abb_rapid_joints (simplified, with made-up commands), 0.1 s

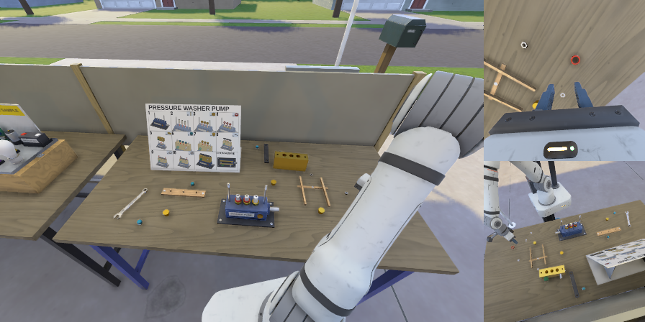R joints 55 28 113 1 40 10, 341 -392 86, 0 1 -100, -90 -43 0, 40. Torso joints 465. Base. Camera 6 135 703, 73 -13 -67, -18 -98 0
MoveAbsJ [54.6,27.8,112.9,0.5,39.7,9.6], v10, fine, tool0;
g_MoveTo 39.6;
Set_torso [465.3];
Set_base [0.0,0.0,0.0];

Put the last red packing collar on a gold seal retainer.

MoveAbsJ [57.7,34.0,108.8,-0.2,37.2,3.6], v400, fine, tool0;
Set_base [0.1,0.0,0.0];
